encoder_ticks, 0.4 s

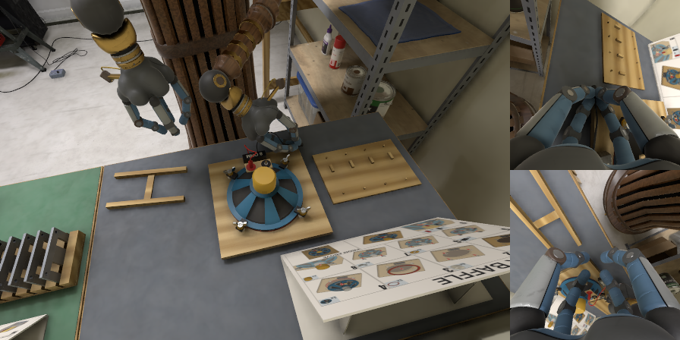R joints -16 -32 11 134 13 -95 -85, 328 -215 147, 11 13 -98, -7 99 13, 36, tips 0 -28 179, 28 0 179, 0 28 179, -27 0 179. L joints -24 -6 -25 85 -52 -95 -80, 443 103 36, 45 64 -63, 47 43 77, 4, tips 0 11 179, 12 0 179, 1 -12 179, -13 2 178. Torso joints 622. Base. Camera 860 -174 621, -53 18 -83, 39 92 -4
1871,1685,2169,3570,2191,968,1080,36,0,-28,179,28,0,179,0,28,179,-27,0,179,1771,1976,1760,3015,1457,971,1135,4,0,11,179,12,0,179,1,-12,179,-13,2,178,622,0,0,2048

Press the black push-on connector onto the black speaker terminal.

1871,1685,2169,3570,2191,968,1080,36,0,-28,179,28,0,179,0,28,179,-28,0,179,1775,1965,1766,3059,1468,966,1097,0,0,0,172,-4,0,169,0,5,170,2,0,170,622,0,0,2048
